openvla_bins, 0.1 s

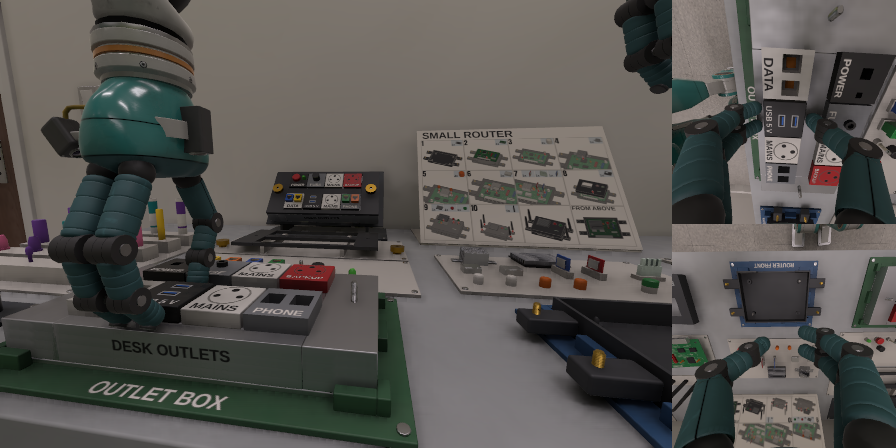R 264 -112 187, 0 99 16, -99 -2 11, 30, tips 0 -24 146, 12 23 147, -12 23 147. L -131 50 216, 2 99 14, 15 -14 98, 48, tips 0 33 145, 12 -32 146, -12 -32 147. Base. Camera 134, 0 -99 -16

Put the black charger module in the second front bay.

128 128 128 128 128 128 62 128 128 128 128 128 128 128 128 128 129 122 128 132 128 128 100 128 128 128 128 128 128 128 128 128 128 128 128
